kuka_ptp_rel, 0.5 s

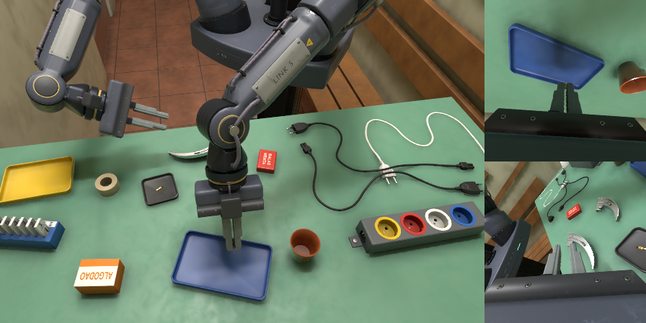R joints 4 73 10 46 25 96 -83, 543 -21 918, -52 74 -42, 79 23 -57, 15. L joints 4 60 12 63 -65 52 73, 700 250 877, 37 30 -88, -60 80 2, 4. Torso joints 516. Camera 935 382 1436, -57 -29 -77, -48 88 2

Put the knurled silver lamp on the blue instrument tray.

R: PTP_REL {A1 -6.90, A2 5.21, A3 -2.45, A4 -14.29, A5 -9.79, A6 6.08, A7 -10.18}
L: PTP_REL {A1 1.76, A2 5.98, A3 -0.85, A4 -2.40, A5 -2.99, A6 -3.99, A7 1.60}
L: GRIP(0.0)
